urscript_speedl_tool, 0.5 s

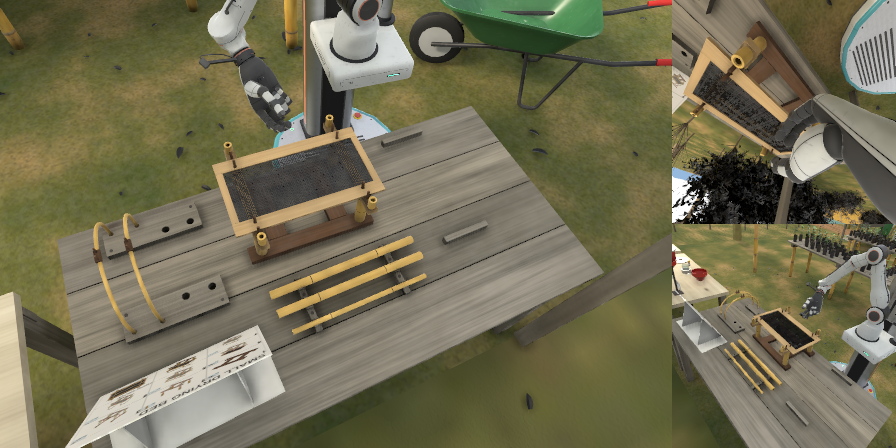R -101 920 855, 62 -7 -78, 12 99 0, 32, tips 21 40 177, 34 93 178, 8 93 178, -14 57 93, -31 55 84. Base. Camera 1189, 5 87 49, 100 -6 0

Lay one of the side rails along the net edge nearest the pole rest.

speedl(in_tool([0.026, -0.022, 0.165, -0.16, 0.45, 0.79]), a=5)
rq_move(194)
set_thumb([0.000, 0.000, 0.000])
set_index([0.000, 0.000, 0.000])
set_middle([0.000, 0.000, 0.000])
set_ring([0.000, 0.000, 0.000])
set_little([0.000, 0.000, 0.000])
set_base([0.000, 0.000, 0.000])
